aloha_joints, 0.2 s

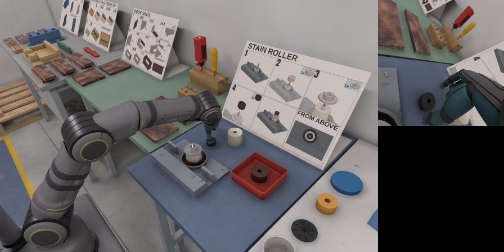R joints 26 30 22 79 20 48 -56, 591 -13 47, 0 0 -100, 81 59 0, 41, tips 13 3 105, 13 76 106, 6 37 62. Torso joints 357. Base. Camera 119 -555 630, 46 65 -60, 77 -63 -9
[0.456, 0.517, 0.377, 1.371, 0.351, 0.842, -0.970, 0.51, 0.013, 0.003, 0.105, 0.013, 0.076, 0.106, 0.006, 0.037, 0.062, 0.357, 0.000, 0.000, 0.000]

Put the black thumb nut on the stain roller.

[0.461, 0.526, 0.382, 1.406, 0.360, 0.802, -0.991, 0.45, 0.013, 0.007, 0.105, 0.013, 0.074, 0.106, 0.006, 0.037, 0.062, 0.357, 0.000, 0.000, 0.000]
